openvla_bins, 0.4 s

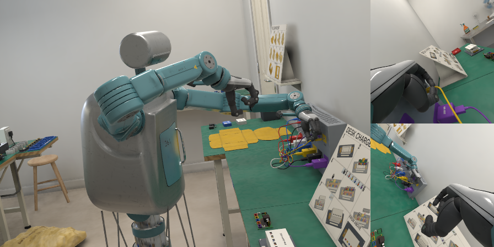R 187 -35 1306, 36 88 31, 78 -47 42, 18, tips 17 24 106, 17 70 108, 7 43 74. L 481 70 1635, 10 96 -26, -19 27 94, 0, tips 16 -38 106, 19 -51 108, 7 -44 70. Base. Camera 1424, -15 -97 -20

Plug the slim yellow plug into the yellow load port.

128 128 128 128 128 128 47 128 128 128 128 128 128 128 128 128 131 128 128 128 128 128 1 128 128 128 128 128 128 128 128 128 128 128 128
